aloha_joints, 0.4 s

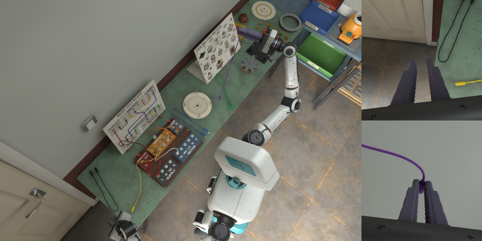R joints 100 115 -47 84 123 -61 -118, 325 -668 650, 100 0 0, 0 0 100, 11. L joints 89 74 -91 105 72 -63 36, 552 398 193, 50 1 -86, 0 -100 0, 20. Torso joints 387. Base. Camera 245 379 1825, 12 -37 -92, -91 -41 5
[1.546, 1.291, -1.585, 1.831, 1.253, -1.095, 0.622, 0.16, 1.745, 2.015, -0.828, 1.461, 2.154, -1.060, -2.065, 0.09, 0.387, 0.000, 0.000, 0.000]

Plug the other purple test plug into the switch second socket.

[1.546, 1.291, -1.585, 1.831, 1.253, -1.095, 0.622, 0.16, 1.673, 1.986, -0.715, 1.478, 2.106, -1.065, -1.977, 0.00, 0.387, 0.000, 0.000, 0.000]
